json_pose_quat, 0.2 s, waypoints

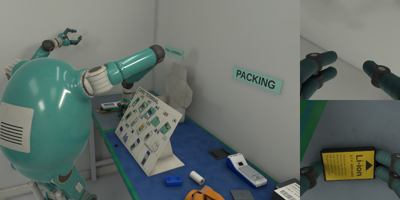R 405 -191 21, 0 1 -100, 20 98 1, 66, tips 0 -43 145, 12 40 146, -12 40 147. L 567 279 491, 95 -19 23, -7 61 79, 33, tips 0 26 146, 12 -24 147, -12 -25 147. Base. Camera -792 -803 659, 87 34 -35, 37 -93 4
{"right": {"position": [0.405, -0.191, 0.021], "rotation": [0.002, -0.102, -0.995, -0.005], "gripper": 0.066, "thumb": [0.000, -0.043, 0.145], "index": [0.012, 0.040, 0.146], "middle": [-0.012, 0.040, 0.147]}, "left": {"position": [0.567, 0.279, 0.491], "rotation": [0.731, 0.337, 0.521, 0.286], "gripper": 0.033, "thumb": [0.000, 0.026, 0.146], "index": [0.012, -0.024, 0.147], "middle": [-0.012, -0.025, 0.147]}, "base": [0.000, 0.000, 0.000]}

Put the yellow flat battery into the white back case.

{"right": {"position": [0.405, -0.191, 0.031], "gripper": 0.051, "thumb": [0.000, -0.036, 0.145], "index": [0.012, 0.034, 0.146], "middle": [-0.012, 0.034, 0.146]}, "left": {"thumb": [0.000, 0.025, 0.146], "middle": [-0.012, -0.024, 0.147]}}
